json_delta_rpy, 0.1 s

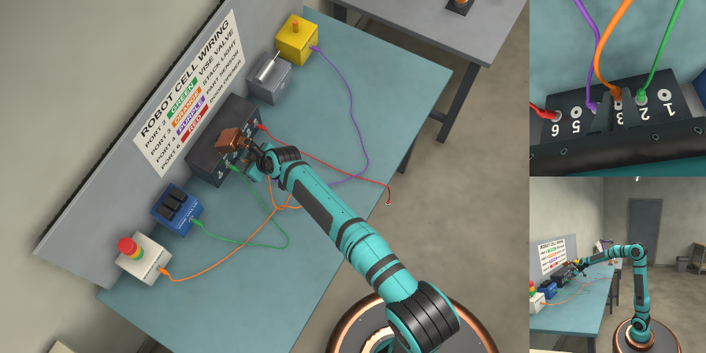R 733 -280 879, 65 -4 -76, 6 100 0, 12. Camera 236 185 2381, 26 -28 -92, -87 -48 -10

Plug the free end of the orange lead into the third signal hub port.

{"arm": {"grip": 0.00}}
